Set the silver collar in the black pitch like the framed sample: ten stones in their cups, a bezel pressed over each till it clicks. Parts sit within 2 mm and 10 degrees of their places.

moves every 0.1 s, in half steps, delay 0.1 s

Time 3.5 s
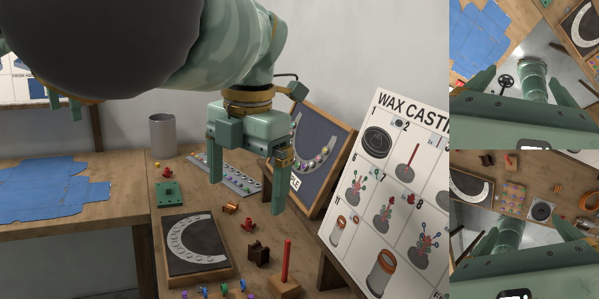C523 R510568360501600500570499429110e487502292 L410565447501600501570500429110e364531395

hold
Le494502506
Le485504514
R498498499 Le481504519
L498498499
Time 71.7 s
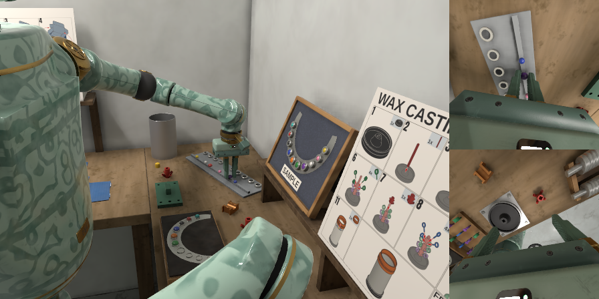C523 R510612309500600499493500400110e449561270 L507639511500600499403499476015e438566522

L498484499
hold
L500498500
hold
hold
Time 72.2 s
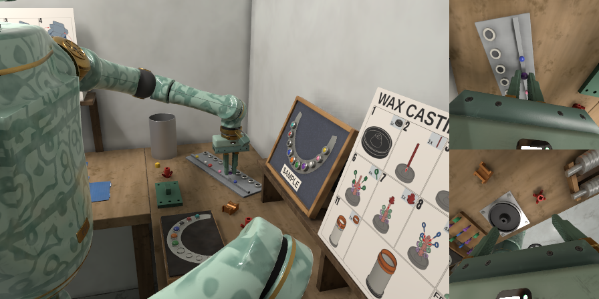C523 R510612309500600499493500400110e449561270 L507636511500600499403499476015e437564522

hold
L495482484
L489466463
L479468436
L471480413
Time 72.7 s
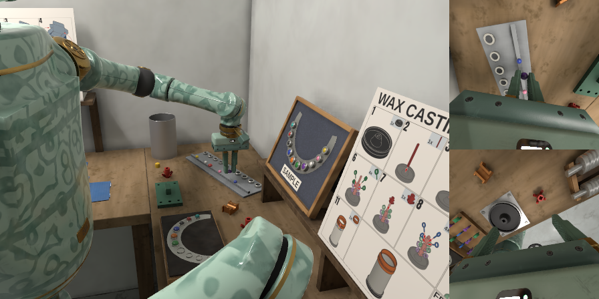C523 R510612309500600499493499400110e449561270 L506632507500600499403500476015e437563523

L469490402
L466498397
L467500395
L467500393
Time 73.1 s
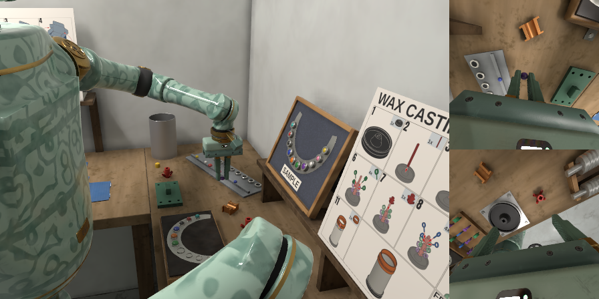C523 R510612309500600499493499400110e449561270 L500630486500600500403500476015e437563523

L467500395
L466500397
L466500397
L467500395500500500500
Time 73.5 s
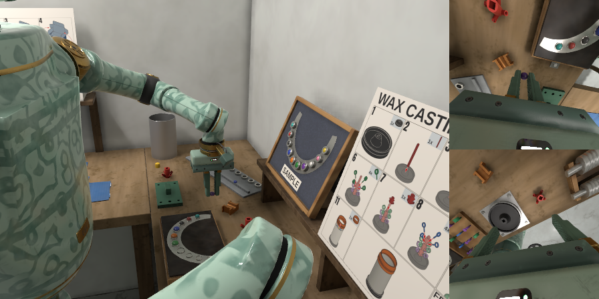C523 R510612309500600499493499400110e449561270 L492630463500600499403500476015e444568517

L467500395
L467500395
L466498397e546530435
L466498397e544530428
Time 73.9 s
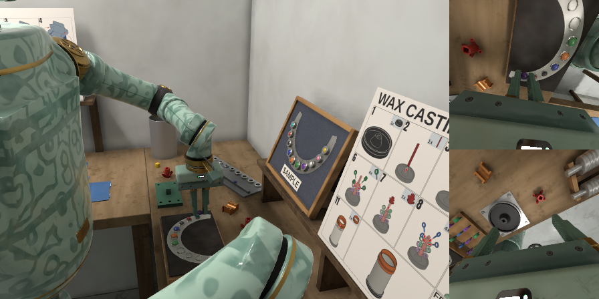C523 R510612309500600499493499400110e449561270 L485630440500600500403500476015e455575506

L467500401
L470504410
L479510434
L488514460
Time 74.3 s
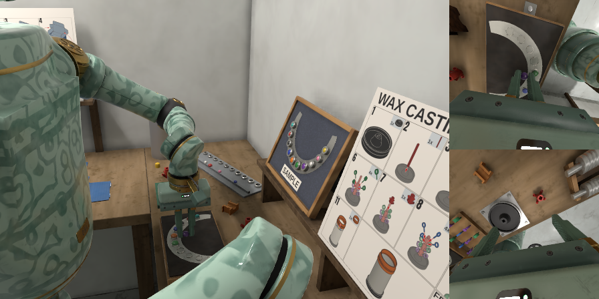C523 R510612309500600499493499400110e449561270 L479630418500600500403500476015e464580489

L492510480
hold
hold
hold
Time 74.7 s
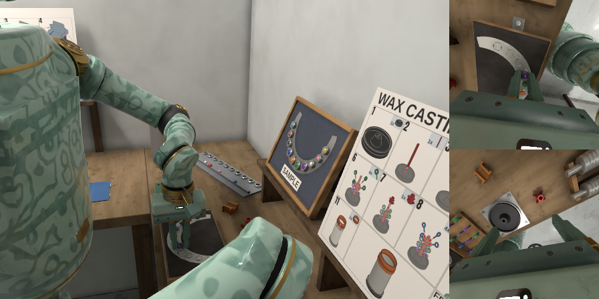C523 R510612309500600499493500400110e449561270 L477632413500600500403500476015e466582484

hold
L499504502
L499510502
L499510502
L499506502
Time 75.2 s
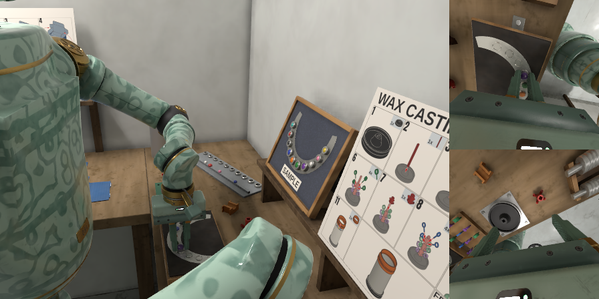C523 R510612309500600500493500400110e449561270 L477634413500600499403500476015e465582485

L500504500
L500504500
hold
hold
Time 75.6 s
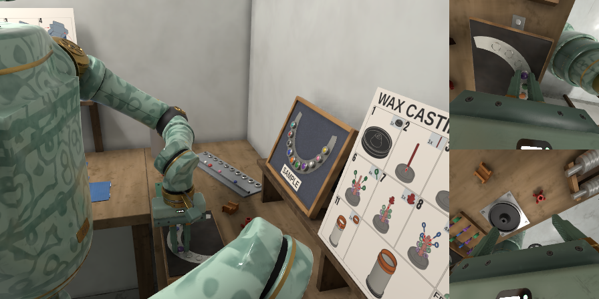C523 R510612309500600500493500400110e449561270 L477635413500600499403500476015e465583485

L500500500500500500506
hold
hold
hold
